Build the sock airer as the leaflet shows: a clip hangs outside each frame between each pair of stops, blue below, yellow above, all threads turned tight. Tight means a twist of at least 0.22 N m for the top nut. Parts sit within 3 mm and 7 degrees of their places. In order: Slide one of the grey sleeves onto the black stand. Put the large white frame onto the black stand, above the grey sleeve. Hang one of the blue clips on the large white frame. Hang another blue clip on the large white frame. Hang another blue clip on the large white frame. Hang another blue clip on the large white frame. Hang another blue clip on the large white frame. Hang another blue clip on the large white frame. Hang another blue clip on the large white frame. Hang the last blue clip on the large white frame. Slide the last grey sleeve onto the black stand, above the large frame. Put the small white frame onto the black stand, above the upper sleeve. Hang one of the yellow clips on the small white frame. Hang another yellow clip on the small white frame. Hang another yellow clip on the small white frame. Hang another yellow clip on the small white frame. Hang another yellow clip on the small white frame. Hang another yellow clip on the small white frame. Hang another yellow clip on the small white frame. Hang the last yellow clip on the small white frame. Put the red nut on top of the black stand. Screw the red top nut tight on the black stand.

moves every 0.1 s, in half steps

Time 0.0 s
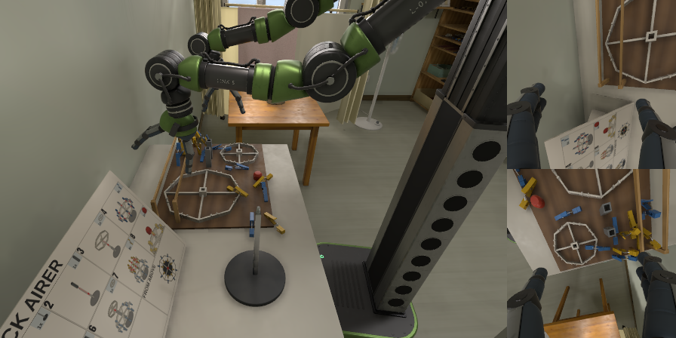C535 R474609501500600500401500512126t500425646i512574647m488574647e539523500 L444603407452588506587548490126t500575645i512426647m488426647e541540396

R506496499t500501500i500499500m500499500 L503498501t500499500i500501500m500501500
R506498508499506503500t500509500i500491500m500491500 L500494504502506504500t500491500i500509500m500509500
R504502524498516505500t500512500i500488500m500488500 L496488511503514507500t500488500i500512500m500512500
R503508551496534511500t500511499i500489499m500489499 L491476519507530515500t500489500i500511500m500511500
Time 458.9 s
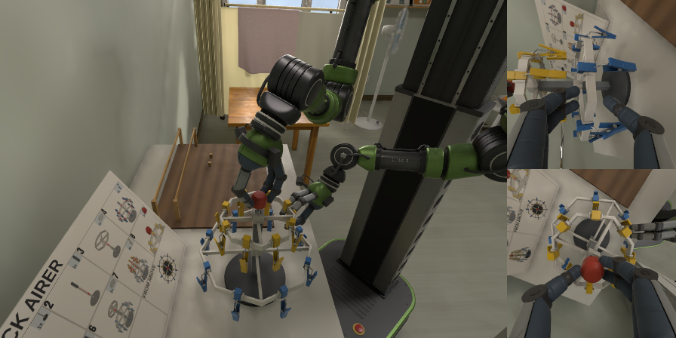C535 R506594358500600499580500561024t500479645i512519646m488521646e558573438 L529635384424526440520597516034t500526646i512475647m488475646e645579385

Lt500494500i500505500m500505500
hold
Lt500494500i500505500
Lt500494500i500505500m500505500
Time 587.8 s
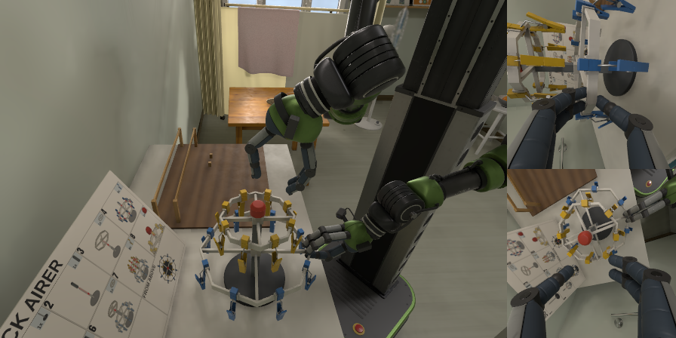C535 R513575351480598495595518475050t500466645i512533646m488533647e561566422 L540636358406525479525597505009t500512645i512488646m488485647e667577390

L502498505
L503498507500496500500
L502498510500494500500
L501498513500494500500
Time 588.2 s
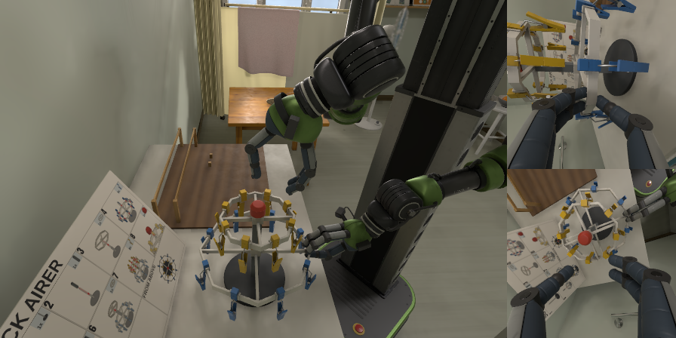C535 R513575351480598495595518475050t500466645i512533646m488533647e562566422 L540636359406525477525597505009t500512645i512488646m488485647e667577389

L502498510500496500500
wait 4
L502498505
hold
hold
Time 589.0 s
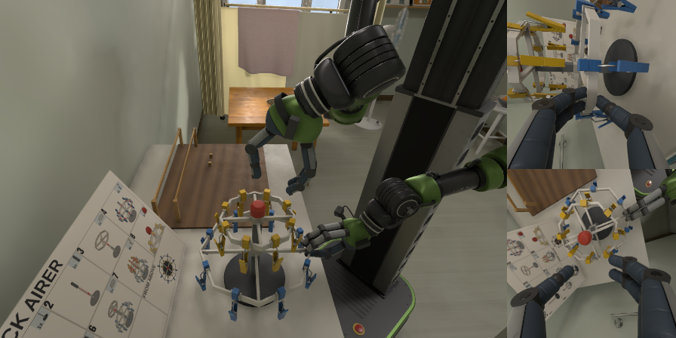C535 R513575351480598495595518475050t500466645i512533646m488533647e562566422 L539636360407525475525597506009t500512645i512488646m488485647e668577389

hold
hold
hold
hold
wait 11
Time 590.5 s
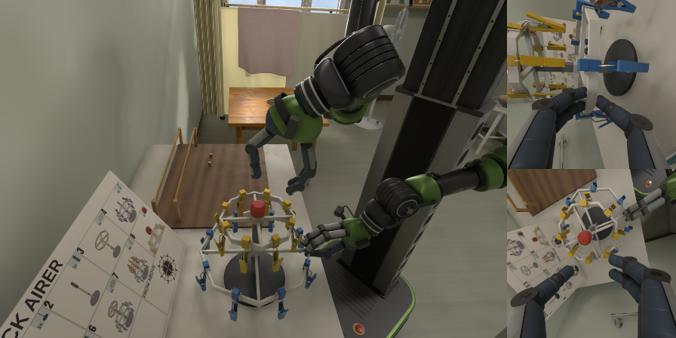C535 R513575351480598495595518475050t500466645i512533646m488533647e562566422 L539636360407525475525597506009t500512645i512488646m488485647e668577389

hold
hold
hold
hold
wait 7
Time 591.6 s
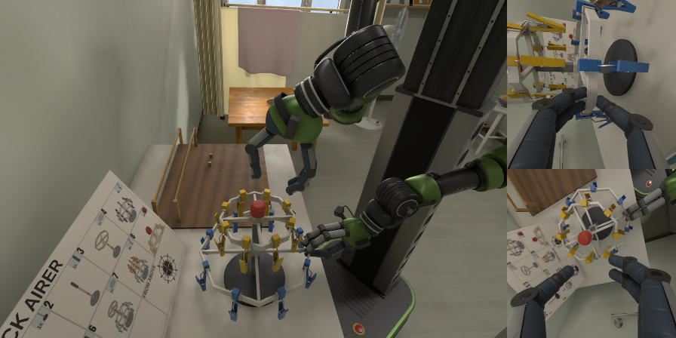C535 R513575351480598495595518475050t500466645i512533646m488533647e562566422 L539636360407525475525597506009t500512645i512488646m488485647e668577389

hold
hold
hold
hold
hold
Li500510496m500512496
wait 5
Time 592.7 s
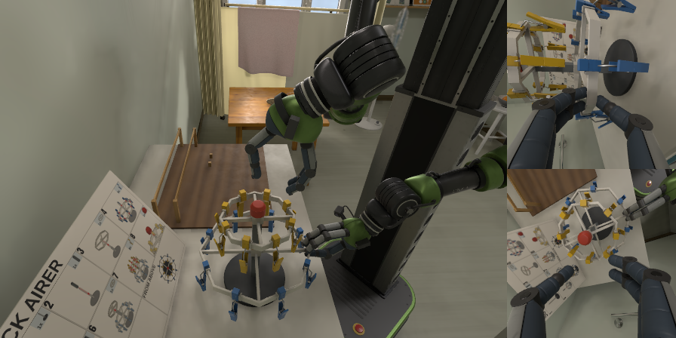C535 R513575351480598495595518475050t500466645i512533646m488533647e562566422 L539636360407525475525597506009t500512645i512488646m488485647e668577389

L502498505500498500500
hold
L501500508
hold
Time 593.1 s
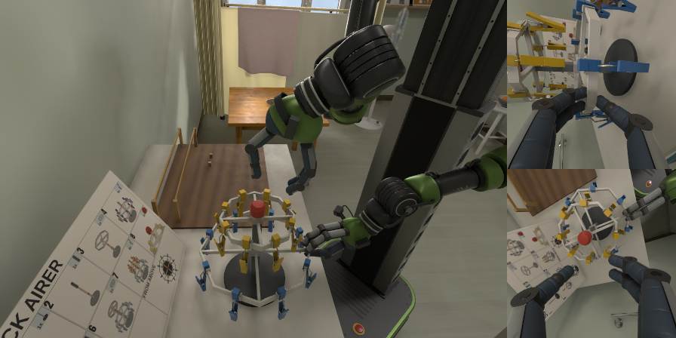C535 R513575351480598495595518475050t500466645i512533646m488533647e562566422 L539636360407525474525597506009t500512645i512488646m488485647e668577389

hold
hold
hold
hold
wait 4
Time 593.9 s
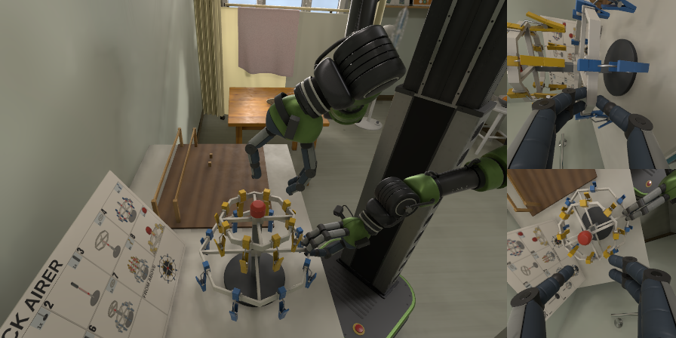C535 R513575351480598495595518475050t500466645i512533646m488533647e562566422 L539636360407525474524597506009t500512645i512488646m488485647e668577389

hold
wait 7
L501498502500500500500
hold
hold
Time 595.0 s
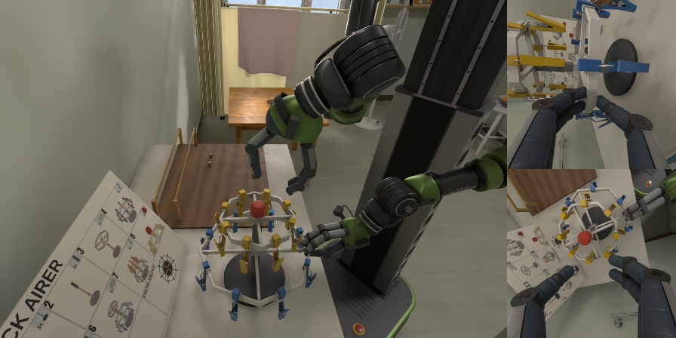C535 R513575351480598495595518475050t500466645i512533646m488533647e562566422 L539636360407525474524597506009t500512645i512488646m488485647e668577389

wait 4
Lt500488495i500511495
hold
Lt500494498i500505498m500506498
Lt500499500i500500501m500500501
Lt500501500i500498500m500498500
Lt500502500i500497500m500497500
Lt500504499i500496499m500496499
Lt500509500i500492500m500493500
Lt500511500i500490500m500492500
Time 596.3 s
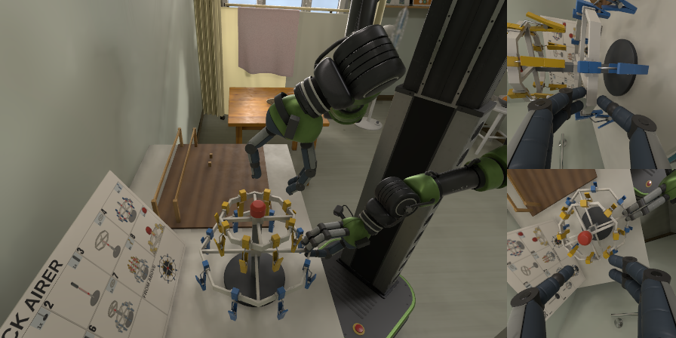C535 R513575351480598495595518475050t500466645i512533646m488533647e561566422 L539636360407525474525597506019t500518645i512483646m488480647e668577389

Lt500508500
Li500496500m500497499
hold
L506498504
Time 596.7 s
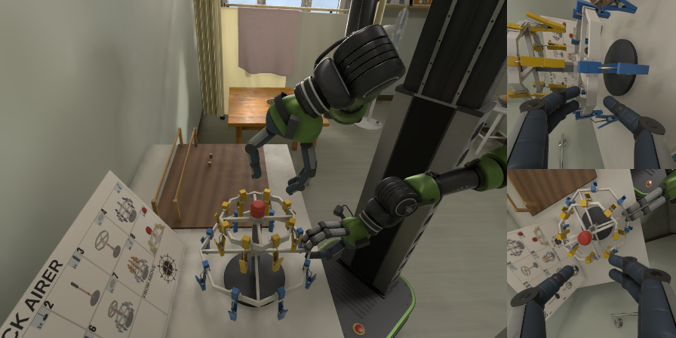C535 R513575351480598495595518475050t500466645i512533646m488533647e561566422 L539636360407525474525597506034t500526645i512475646m488475646e668577389

L517496508
L532490512
L545484513497502499500
L547476501489510496500
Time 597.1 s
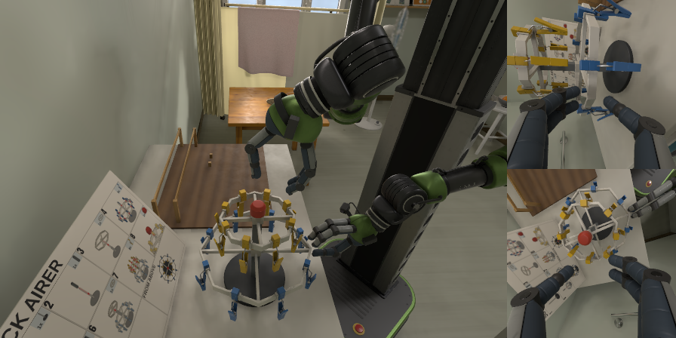C535 R513575351480598495595518475050t500466645i512533646m488533647e561566422 L545634361407526475525597505034t500526645i512475646m488475646e672576389

L537470481478520490500
L523462459469532485500
L511456440461540480500
L504452430457544478500
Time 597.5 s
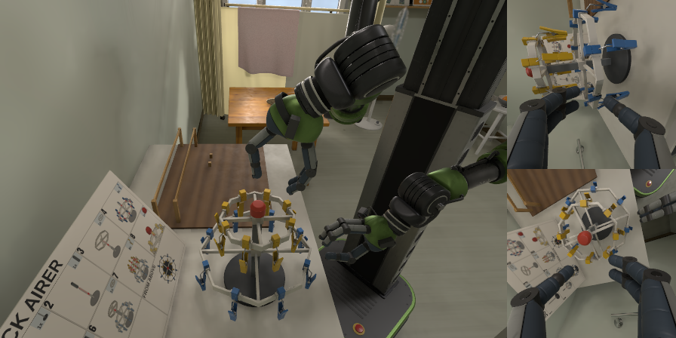C535 R513575351480598495595518475050t500466645i512533646m488533647e561566422 L549628354406531488533593482034t500526645i512475646m488475646e675574395

L500450428454548475500
L499450426455548472500
L501450425457550469500
L501448425459550468500
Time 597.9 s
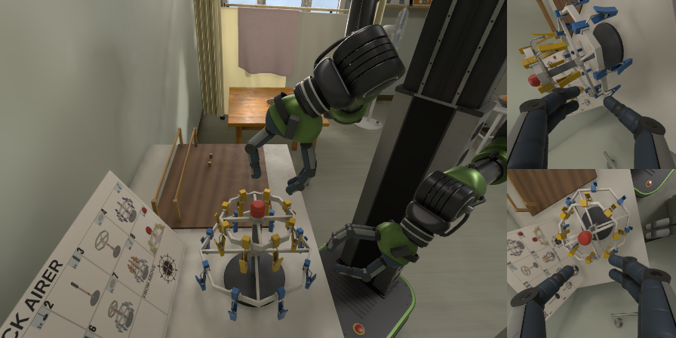C535 R513575351480598495595518475050t500466645i512533646m488533647e561566422 L549619341411545505536578449034t500526645i512475646m488475646e665577397

L499446426460550465500
L498448426462550464500
L497446425466550463500
L497446425468552462500
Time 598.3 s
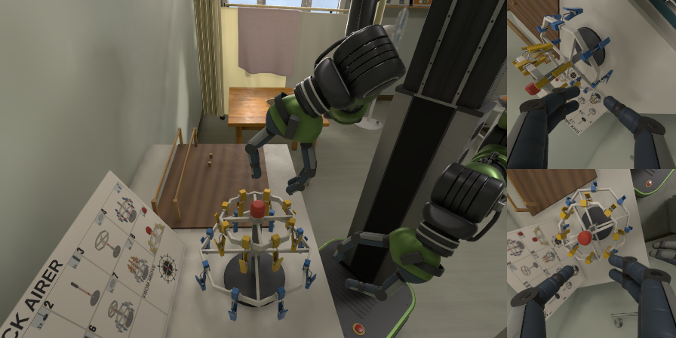C535 R513575351480598495595518475050t500466645i512533646m488533647e561566422 L549611328426565518531556423034t500526645i512475646m488475646e651579389

L497446425471552460500
L498448426473552459500
L498448426475550459500
L497452435479546463500
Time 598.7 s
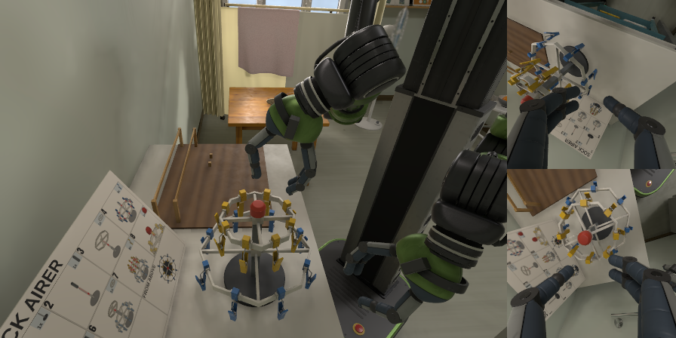C535 R513575351480598495595518475050t500466645i512533646m488533647e562566422 L549604316448582525518539410034t500526645i512475646m488475646e635578375

L498462451484536470500
L499474470489524481500
L501486487
hold
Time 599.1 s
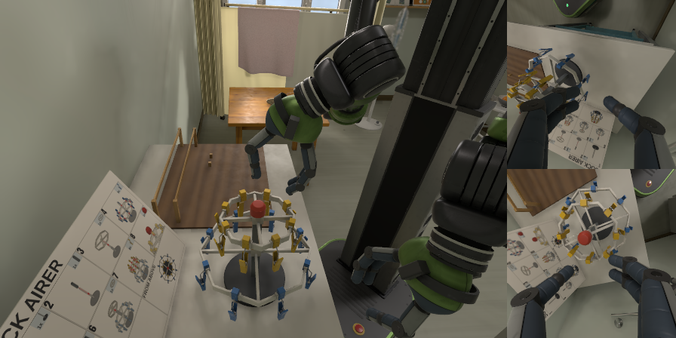C535 R513575351480598495595518475050t500466645i512533646m488533647e562566422 L549599309465590526506530405034t500526645i512475646m488475646e626576366

hold
L499498503500500500500
hold
R501502508499496503500t500505500i500495500m500495500 L498506505504500500500
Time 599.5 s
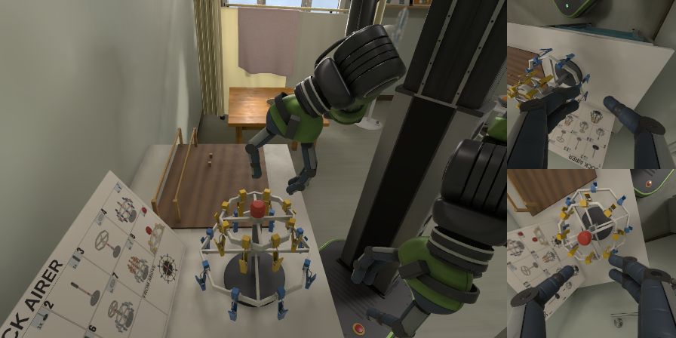C535 R513575351480598495595518475049t500466645i512532646m488532647e562566422 L549599309465590526506530405034t500526645i512475646m488475646e626576366

R505504520498490510500 L496518511514498502500
R510510542494478520500t500505500i500495500m500495500 L490536522529494507500
R516516565491464533500t500505500i500496500m500496500 L483556532546490510500
R520524583490454542500m500497499 L480572539559486513500
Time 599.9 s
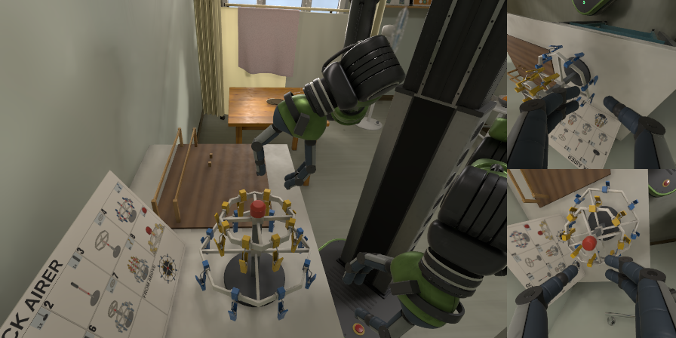C535 R515577358468594488595530488037t500472645i512527646m488527647e565572432 L547606313460582542508548413034t500526645i512475646m488475646e626575365

R523528590490450546500t500510497i500492498m500491498 L479578542563480513500
R526532587489450549500t500503499i500497499m500497499 L479578542566476514500
R531542578487448550500t500499501i500500501m500501501 L479578540565472513500
R535552568487448550500t500496502i500503501 L479576540564470511500
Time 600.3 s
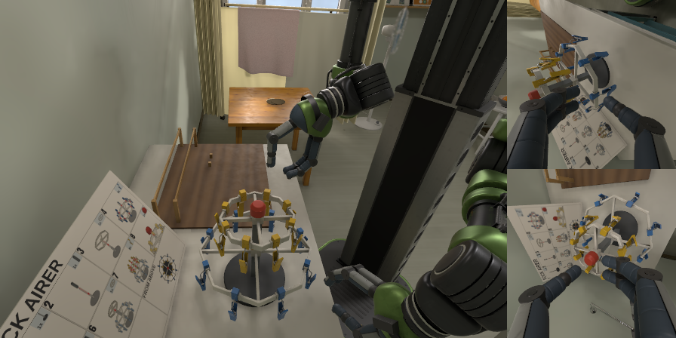C535 R518582370451583472584553510029t500477644i512523646m488523646e574579466 L543617320449560561513576436034t500526645i512475646m488475646e626575362

R540560559489446549500 L480576539563466509500
R538564551490446551500m500501500 L479570540558466507500
R533568544488446551500 L479564540551468506500
R525570531488448547500 L475550537539474504500
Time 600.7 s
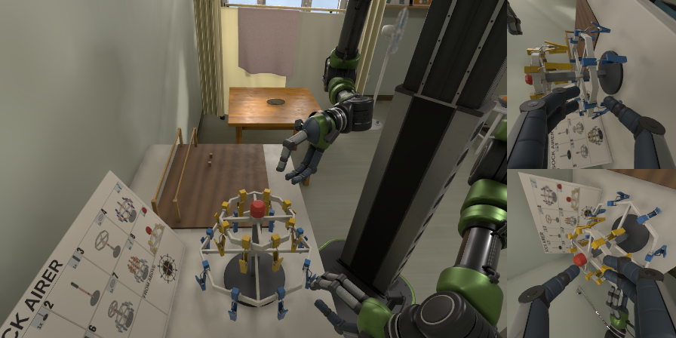C535 R523592379440563451558576528034t500474646i512525646m488525647e578575497 L539630327434534567518594470034t500526645i512475646m488475646e626574360

R513568514491454539500 L473536536523484503500
R500562500494462531500 L471522533512492501500
R489554485496474520500 L473514528
R480544476499484512500 L478510523
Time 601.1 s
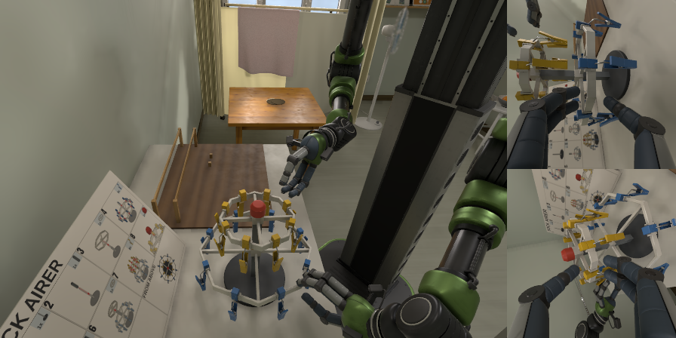C535 R524604379443548433533588536034t500474646i512525646m488525647e584572504 L533635333429525565518597482034t500526645i512475646m488475646e624573360

R478530470 L483506516
R480518474 L489504514
R486510482
R491506491498500501500
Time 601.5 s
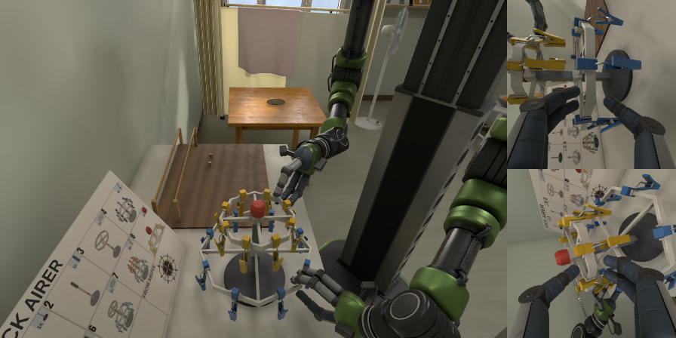C535 R520607374444548432531588536034t500474646i512525646m488525647e584574498 L531636335429526565518597482034t500526645i512475646m488475646e623573360

hold
hold
R502498499
hold
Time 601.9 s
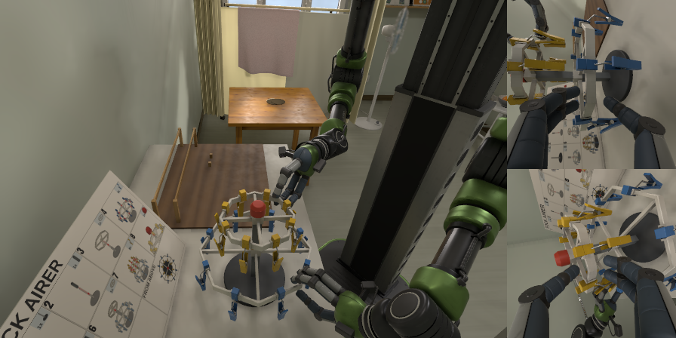C535 R520607374444547432530588536034t500474646i512525646m488525647e584575497 L531636335429526565518597482034t500526645i512475646m488475646e623573360

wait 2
Rt500501500m500499500 Li500501500
R500500500t500505500i500495500m500495500 L503496501t500496500i500505500m500504500
R502500499 L503494501
Rt500505500m500495500 Lt500496500i500505500m500504500
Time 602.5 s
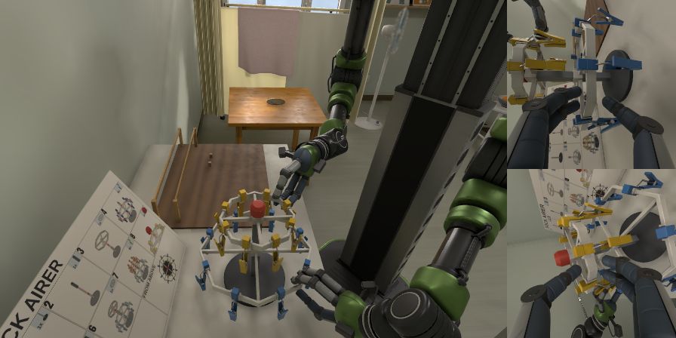C535 R520608374444547432530588536027t500478646i512522646m488522647e584575497 L531635335429526565518597482028t500523645i512479647m488477646e623573360

Rt500505500i500495500m500495500 Lt500496500i500505500m500504500
Rt500505500m500495500 Lt500496500i500505500m500504500
Rt500505500i500495500m500495500 Lt500496500i500505500m500504500
Rt500505500i500495500m500495500 Lt500496500i500505500m500504500
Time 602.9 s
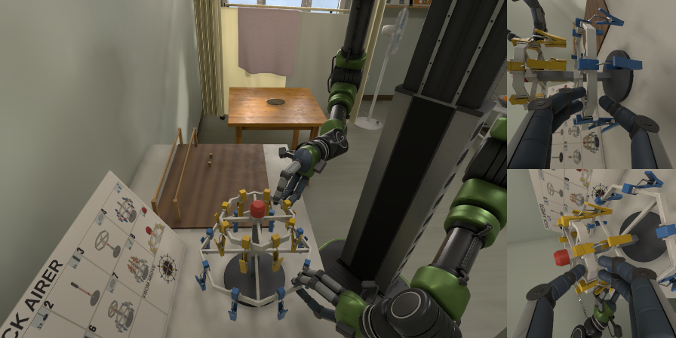C535 R520608374444547432530588536017t500483646i512518646m488517647e584575497 L531635335429526565518597482020t500519645i512484647m488481646e623573360

Rt500505500i500495500m500495500 Lt500496500i500505500m500504500
Rt500505500i500495500m500495500 Lt500496500i500501500m500504500
Rt500503500i500498500m500499500 L503500503499498498500t500498500m500504500
Rt500505497i500497498m500496498 Lt500501500i500500499m500504500
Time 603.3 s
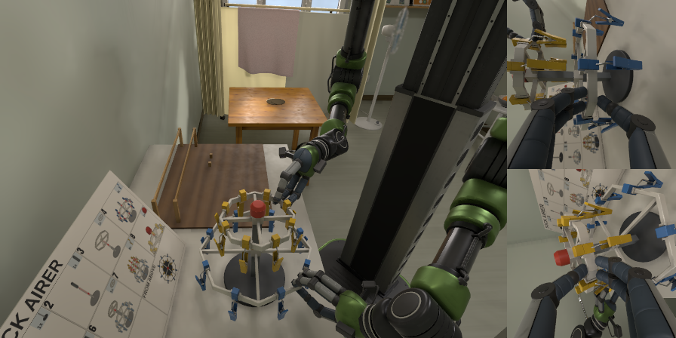C535 R520608374444547432530588536009t500487646i512514647m488513647e584575497 L531635335429526565518597482013t500516646i512486647m488485646e623573360

R500500500500502500500t500509495i500493497m500492496 L505498506500496500500t500498499i500503499m500501500
R502500499t500513494i500490496m500489496 L505498506500494500500t500492497i500507498m500504498
Rt500512495m500490496 L508500507500494500500t500488495i500511496m500508496
R503498501500502500500 L508500507500494500500t500487495i500511496m500509496
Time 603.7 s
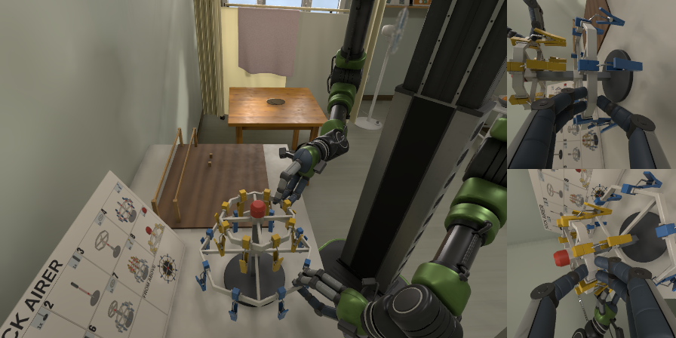C535 R520608373443547433531588536007t500488645i512513646m488512646e584575497 L532635335427526563520597483011t500515645i512487647m488486646e625574362

R504498500i500492497 L508498507
L508498507500496500500
hold
hold
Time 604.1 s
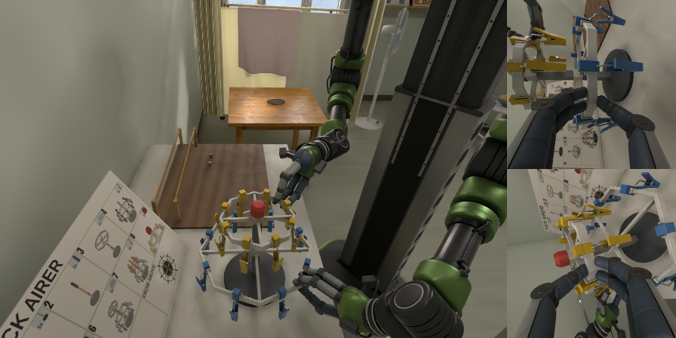C535 R520608373443547433531588536007t500488645i512512646m488512646e583575497 L532635336425526561520597483010t500514645i512487646m488487646e627575364

hold
hold
hold
hold
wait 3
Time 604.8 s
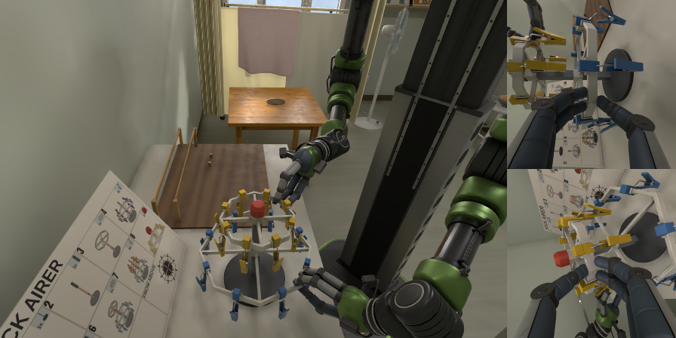C535 R520608373443547433531588536007t500488645i512512646m488512646e583575497 L532635336425526561520597483010t500514645i512487646m488487646e627575364

hold
hold
hold
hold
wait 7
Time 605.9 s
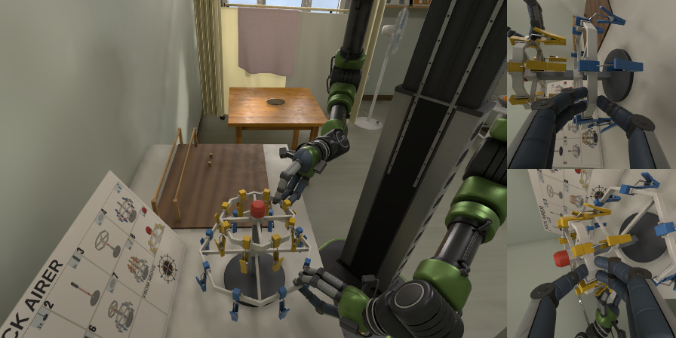C535 R520608373443547433531588536007t500488645i512512646m488512646e583575497 L532635336425526561520597483010t500514645i512487646m488487646e627575364

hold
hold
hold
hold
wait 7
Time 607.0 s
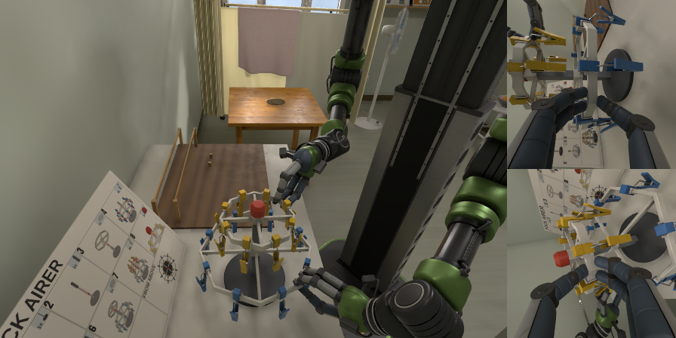C535 R520608373443547433531588536007t500488645i512512646m488512646e583575497 L532635336425526561520597483010t500514645i512487646m488487646e627575364

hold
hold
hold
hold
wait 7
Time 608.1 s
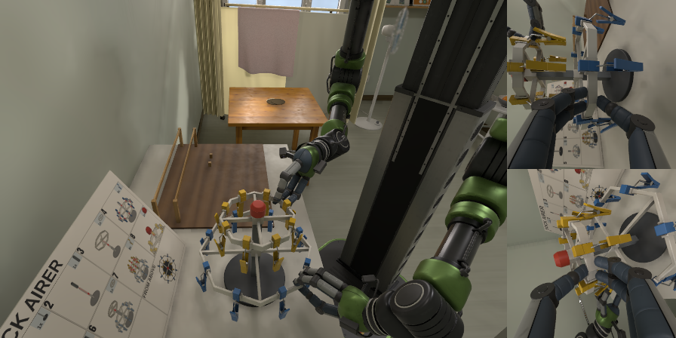C535 R520608373443547433531588536007t500488645i512512646m488512646e583575497 L532635336425526561520597483010t500514645i512487646m488487646e627575364

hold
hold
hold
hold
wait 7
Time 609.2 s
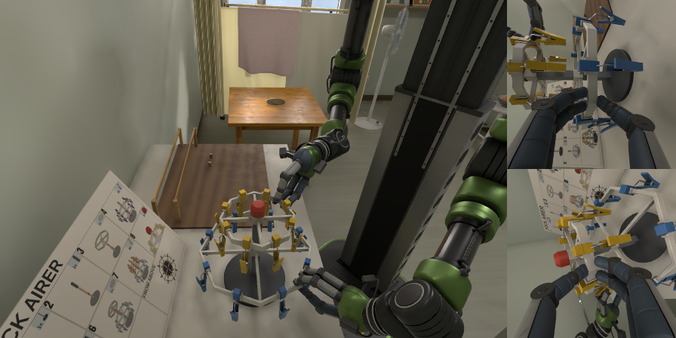C535 R520608373443547433531588536007t500488645i512512646m488512646e583575497 L532635336425526561520597483010t500514645i512487646m488487646e627575364

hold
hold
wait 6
R503498501
hold
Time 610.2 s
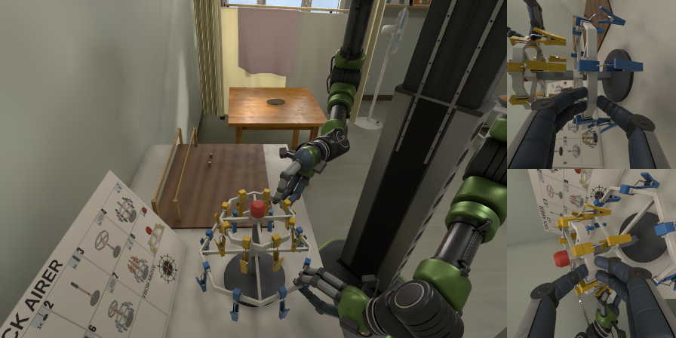C535 R520608373443547433531588536007t500488645i512512646m488512646e583575497 L532635336425526561520597483010t500514645i512487646m488487646e627575364

hold
hold
R503498501
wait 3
Rt500508497i500494498m500494498 L503498501500504500500
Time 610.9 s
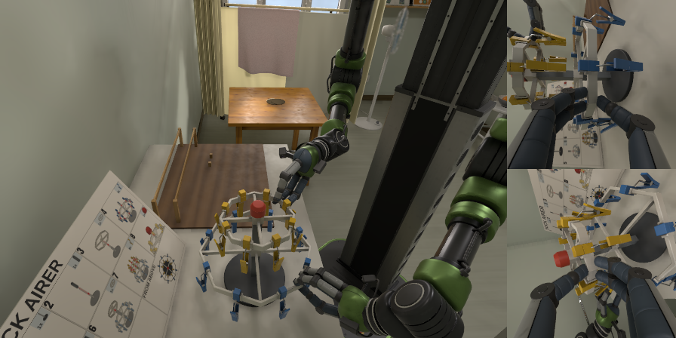C535 R520608374443547433531588536007t500488645i512512646m488512646e584575497 L532635336425526561520597483010t500514645i512487646m488487646e627575364

R504498500501498502500t500502499i500498499m500498499 L499498498500506500500
R503498501t500499500i500501500m500501500 L498498495500508500500
Rt500498500i500502500m500502500 L498498495500508500500
R501498502500498500500t500497500i500503500m500503500 L498498496500506500500
